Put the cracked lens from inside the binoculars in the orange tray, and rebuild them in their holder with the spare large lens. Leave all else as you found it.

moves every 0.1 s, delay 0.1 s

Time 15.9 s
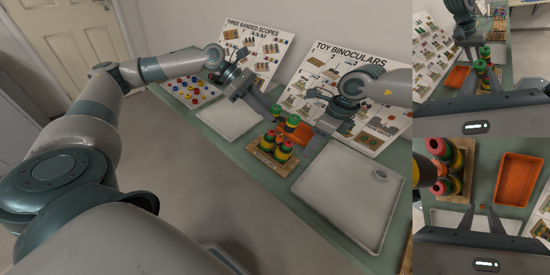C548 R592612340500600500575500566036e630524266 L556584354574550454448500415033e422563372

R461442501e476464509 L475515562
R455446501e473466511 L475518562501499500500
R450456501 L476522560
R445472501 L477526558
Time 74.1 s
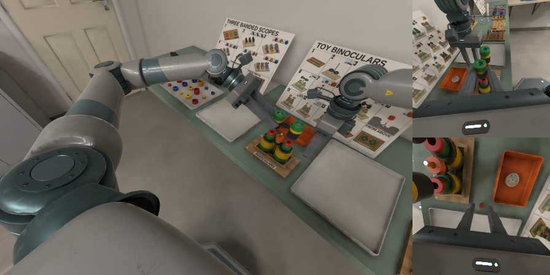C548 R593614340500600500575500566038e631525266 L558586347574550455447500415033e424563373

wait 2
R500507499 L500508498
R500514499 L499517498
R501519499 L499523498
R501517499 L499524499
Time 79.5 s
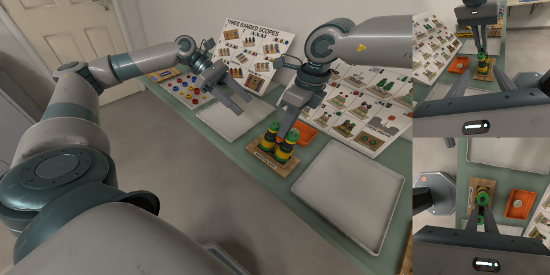C548 R563593341500600500575500566015e615510275 L534581361574550455448500415070e404560364

R500498499
R500500499
R500503499
R500504499
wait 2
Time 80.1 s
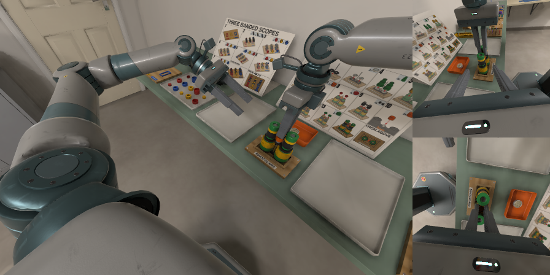C548 R563594341500600500575500566015e615511275 L534581361574550455448500415070e404560364

hold
hold
R500500498500500500540
R500500498500500500540
R500500498500500500534
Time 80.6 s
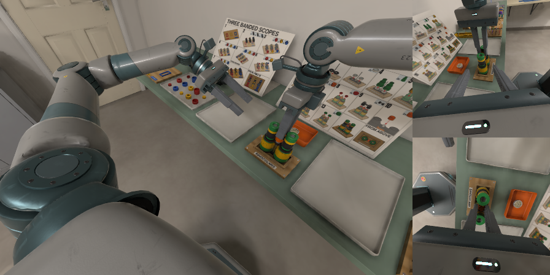C548 R563594341500600500575500566051e615511275 L534581361574550455448500415070e405560364

hold
R501497499
R501488499
R501476499
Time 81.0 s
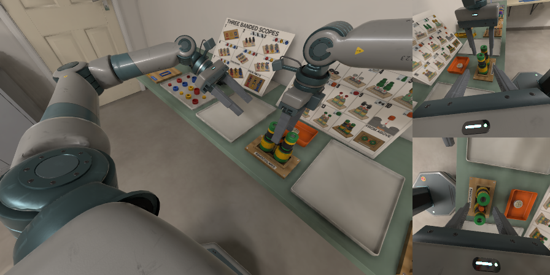C548 R563594341500600500575500566070e615510275 L534581361574550455448500415070e405560364

R503461495
R507449491
R515442481e507471476
R522442474e513470468
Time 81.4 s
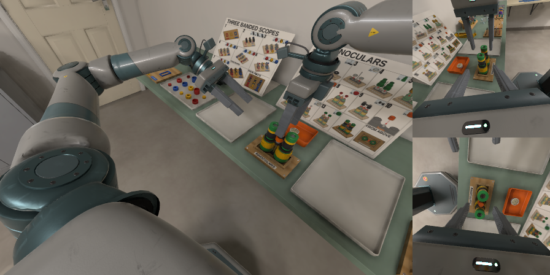C548 R564582340500600500575500566070e615504271 L534581361574550455448500415070e405560364

R524450470
R523461471
R517475479
hold
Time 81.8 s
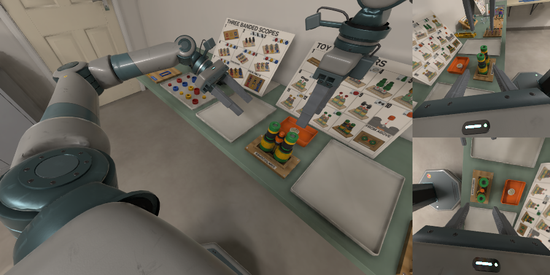C547 R571567332500600501575499566070e620496261 L534581361574550455448500415070e404560365

hold
hold
hold
hold
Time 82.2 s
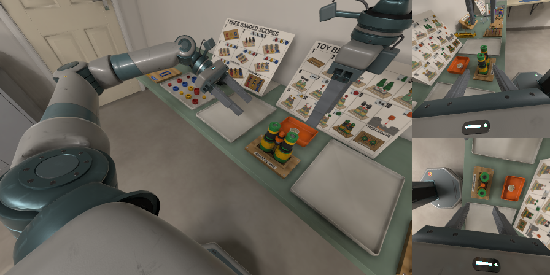C548 R572565330500600500575500566070e621496260 L534581361574550455448500415070e404560364

hold
hold
hold
hold
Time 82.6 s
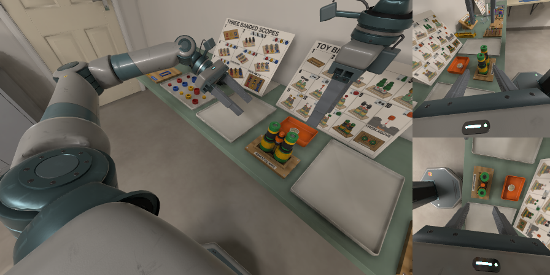C548 R572565330500600500575500566070e621496260 L534581361574550455448500415070e404560364

hold
hold
hold
hold
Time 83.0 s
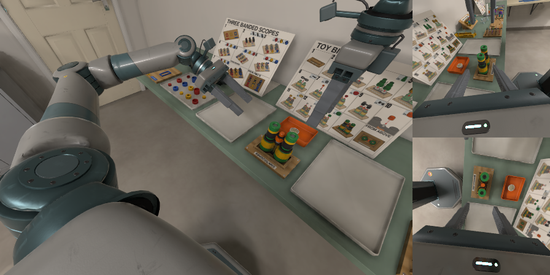C548 R572565330500600500575500566070e621496260 L534581361574550455448500415070e404560364

done
